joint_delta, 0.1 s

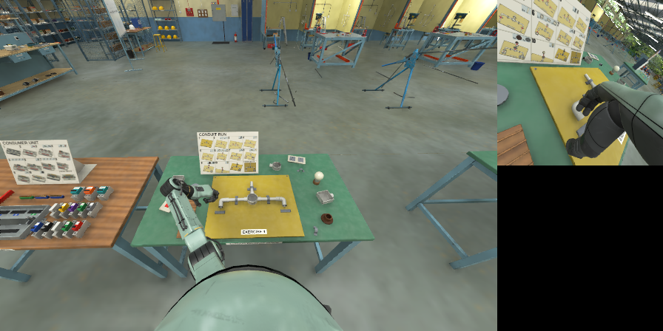R joints -35 30 71 -38 -100 86, 633 239 88, 0 0 -100, 54 -84 1, 63, tips 19 16 149, 31 97 150, 8 98 150, -13 48 79. Torso joints 780. Base. Head 0 45. Camera 111 0 891, 71 0 -71, 0 -100 0

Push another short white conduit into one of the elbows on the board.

R467476540510546415482t500509500i500489500m500489500r500500500 B500500500
